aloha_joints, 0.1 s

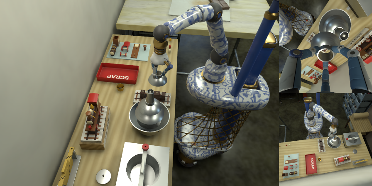R joints -21 18 21 81 -6 83 32, 425 274 400, 0 0 -100, 98 18 0, 38, tips 0 -26 145, 23 14 146, -24 14 146. Torso joints 583. Base. Camera 400 1153 1212, 10 -66 -74, -99 -14 -1
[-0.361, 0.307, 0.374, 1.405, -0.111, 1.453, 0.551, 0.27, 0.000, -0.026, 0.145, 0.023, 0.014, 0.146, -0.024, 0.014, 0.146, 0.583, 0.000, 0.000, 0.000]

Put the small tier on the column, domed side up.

[-0.377, 0.336, 0.375, 1.370, -0.122, 1.461, 0.565, 0.16, 0.000, 0.001, 0.131, -0.013, -0.006, 0.121, 0.013, -0.005, 0.121, 0.583, 0.000, 0.000, 0.000]
